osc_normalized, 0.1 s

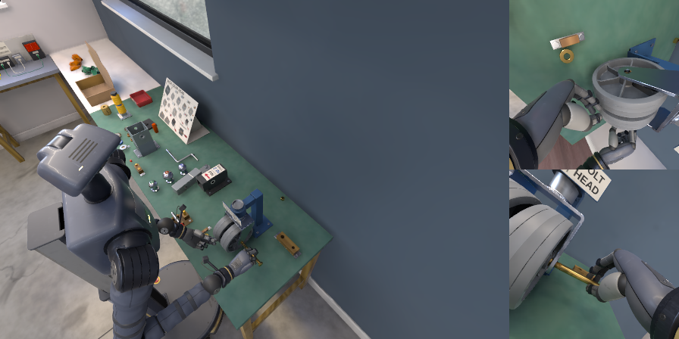R 431 -205 87, 66 14 -74, 74 8 67, 7, tips 14 35 125, 24 57 125, 6 57 125, -10 43 56, -22 42 51. L 310 -64 98, 64 -77 0, -20 -17 97, 3, tips 15 -38 124, 24 -56 126, 6 -56 125, -10 -40 66, -21 -39 60. Base. Camera 235 -603 1178, 32 57 -76, 86 -50 -2

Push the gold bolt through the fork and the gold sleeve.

[-0.005, 0.021, 0.000, -0.001, 0.000, 0.007, 1.00, 0.009, 0.001, -0.003, 0.000, 0.000, 0.000, 0.000, 0.000, 0.000, 0.000, 0.000, 0.000, 0.000, 0.000, 0.000, 0.000, 0.000, 0.000, 0.000, 0.000, 0.000, 0.93, 0.000, 0.000, 0.000, 0.000, 0.000, 0.000, 0.000, 0.000, 0.000, 0.000, 0.000, 0.000, 0.000, 0.000, 0.000, 0.000, 0.000, 0.000]
